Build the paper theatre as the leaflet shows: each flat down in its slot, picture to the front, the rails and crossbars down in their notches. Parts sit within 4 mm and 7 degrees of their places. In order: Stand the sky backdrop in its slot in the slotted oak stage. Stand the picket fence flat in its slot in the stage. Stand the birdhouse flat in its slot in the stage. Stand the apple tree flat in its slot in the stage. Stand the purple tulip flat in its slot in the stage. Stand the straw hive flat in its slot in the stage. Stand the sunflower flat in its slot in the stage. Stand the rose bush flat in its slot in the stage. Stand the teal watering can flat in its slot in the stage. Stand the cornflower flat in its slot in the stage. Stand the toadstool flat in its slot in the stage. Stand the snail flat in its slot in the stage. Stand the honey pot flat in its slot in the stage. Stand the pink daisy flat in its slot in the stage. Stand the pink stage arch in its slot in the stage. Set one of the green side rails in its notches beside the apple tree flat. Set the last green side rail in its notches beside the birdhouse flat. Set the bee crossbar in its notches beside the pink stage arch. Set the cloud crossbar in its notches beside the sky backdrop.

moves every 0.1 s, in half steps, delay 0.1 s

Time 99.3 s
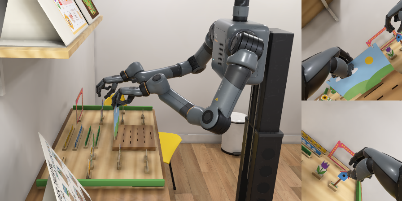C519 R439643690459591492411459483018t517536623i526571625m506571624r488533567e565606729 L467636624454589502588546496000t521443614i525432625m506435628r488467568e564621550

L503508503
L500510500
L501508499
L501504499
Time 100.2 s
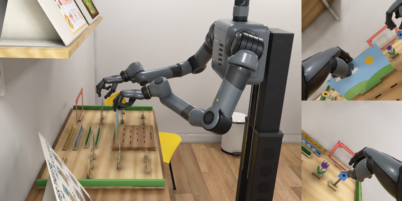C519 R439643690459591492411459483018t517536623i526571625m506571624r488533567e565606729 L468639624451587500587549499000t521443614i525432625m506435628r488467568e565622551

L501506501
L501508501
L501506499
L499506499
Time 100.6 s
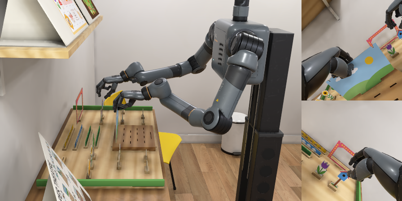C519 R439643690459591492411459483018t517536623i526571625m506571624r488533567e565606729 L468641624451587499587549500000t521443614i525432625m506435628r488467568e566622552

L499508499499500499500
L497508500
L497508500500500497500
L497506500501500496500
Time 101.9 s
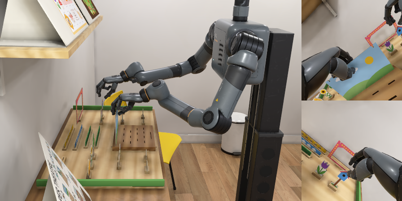C519 R439643690459591492411459483018t517536623i526571625m506571624r488533567e565606729 L467644624455589499589545500016t518460622i526427625m506429628r488467568e565622553

Lt499501501i500499500m500498498
Lt500495499i500501500
Li500502500m500500498
hold
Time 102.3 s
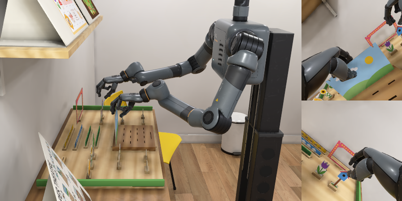C519 R439643690459591492411459483018t517536623i526571625m506571624r488533567e565606729 L467644624455589499589545500022t517465624i526426625m506427626r488467568e565622553

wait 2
L500476500e490496496
L501450496e487494493
L504438473500500497500e496492479
L509438446
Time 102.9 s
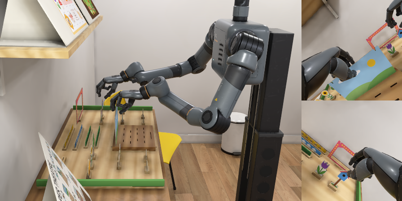C519 R439643690459591492411459483018t517536623i526571625m506571624r488533567e565606729 L467639624455589499589545500021t517465623i526427625m506427625r488467568e564621552

L514460421
L517484401501502499500
L517504395e552480422
L516518397500500497500e555476425
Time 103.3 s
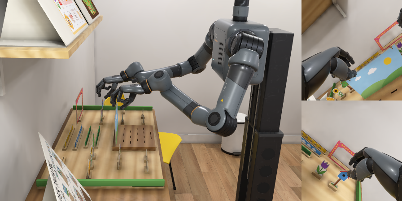C519 R439643690459591492411459483018t517536623i526571625m506571624r488533567e565606729 L470630608456590500590544499021t517465623i526427625m506427625r488467568e569619540

L514534401e558474434
L511544407
L510552411501502499500
L509558412
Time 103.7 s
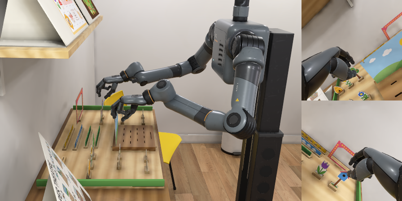C519 R439643690459591492411459483018t517536623i526571625m506571624r488533567e565606729 L473637586457590500590543499021t517465623i526427625m506427625r488467568e582613526

L507560417500500497500
L507558422e535480479
L509550429
L509538441500500500500
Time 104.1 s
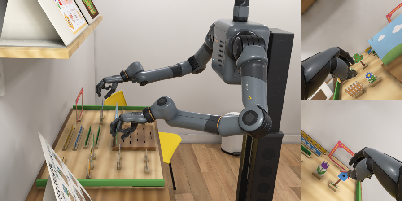C519 R439643690459591492411459483018t517536623i526571625m506571624r488533567e565606729 L474649568459591501591541499021t517465623i526427625m506427625r488467568e592609519

L507526456
L506516469501500499500
L503508483
hold
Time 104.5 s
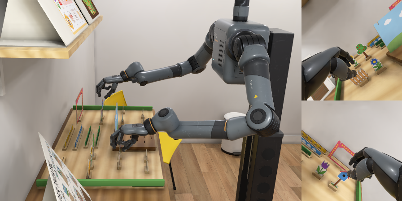C519 R439643690459591492411459483018t517536623i526571625m506571624r488533567e565606729 L476655558459591502591541498021t517465623i526427625m506427625r488467568e596607517

hold
hold
L500510500
L500520500
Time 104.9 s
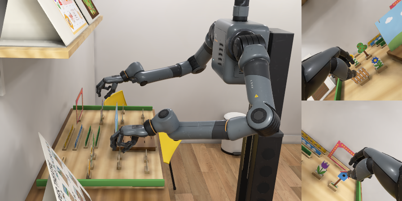C519 R439643690459591492411459483018t517536623i526571625m506571624r488533567e565606729 L476656557459591502591541499021t517465623i526427625m506427625r488467568e597606517

L500524500497500500500
L500526500
L500526500
L500524500
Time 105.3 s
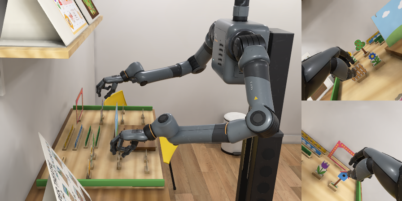C519 R439643690459591492411459483018t517536623i526571625m506571624r488533567e565606729 L476662557459591501591541498021t517465623i526427625m506427625r488467568e597609520

L500520500
L501518501
hold
L500502500
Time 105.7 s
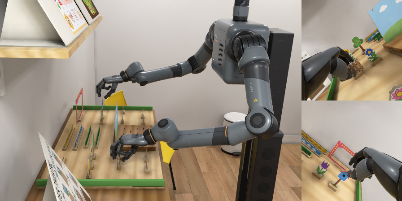C519 R439643690459591492411459483018t517536623i526571625m506571624r488533567e565606729 L476666557459591501591541498021t517465623i526427625m506427625r488467568e598612523

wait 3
Lt501491498i499507500m500506499
Lt505475490i499508500m500506502
Lt505476489i499509499m500506501
Li499510498m500506501
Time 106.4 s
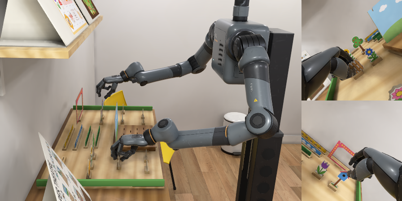C519 R439643690459591492411459483018t517536623i526571625m506571624r488533567e565606729 L476666557459591501591541498006t519454621i525432625m506431625r488467568e598612523

Lt505480487i499511497m500508499
Lt505478484m500508499
Lt505478483m500509498
hold
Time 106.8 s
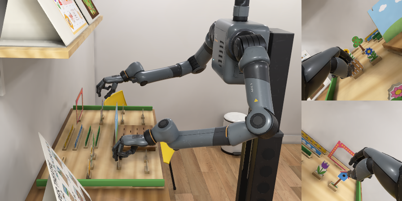C519 R439643689459591492411459483018t517536623i526571625m506571624r488533567e565606728 L476666557460591501591540498000t521446616i525434625m506436627r488467568e598612523

Lt504479484i499512496m500509497
Lt503480485
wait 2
L499496501501500507500e511508511
L501492501500500511500e523516523
L501472501499500510500e516502504
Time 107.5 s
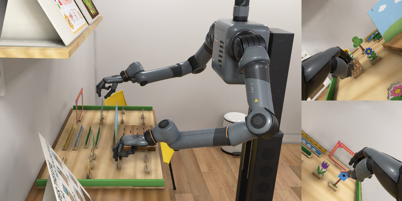C519 R439643690459591492411459483018t517536623i526571625m506571624r488533567e565606729 L476666557458591501591542498000t521445615i525433624m506437627r488467568e599613524

L504450504
L514434517
L528428537
L532440564
